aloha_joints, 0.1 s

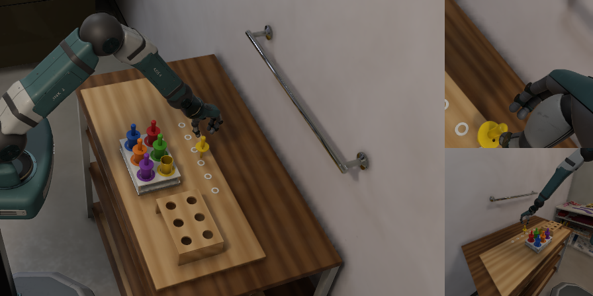R joints -29 45 102 -4 0, 578 306 935, 0 0 -100, 87 49 0, 30, tips 15 24 124, 24 69 125, 7 69 125. Torso joints 724. Base. Camera 388 -1052 2302, 13 68 -72, 99 -8 10
[-0.508, 0.782, 1.787, -0.069, -0.001, 0.31, 0.015, 0.024, 0.124, 0.024, 0.069, 0.125, 0.007, 0.069, 0.125, 0.724, 0.000, 0.000, 0.000]

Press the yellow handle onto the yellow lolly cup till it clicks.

[-0.508, 0.781, 1.790, -0.072, -0.001, 0.31, 0.015, 0.024, 0.124, 0.024, 0.070, 0.126, 0.007, 0.069, 0.125, 0.724, 0.000, 0.000, 0.000]
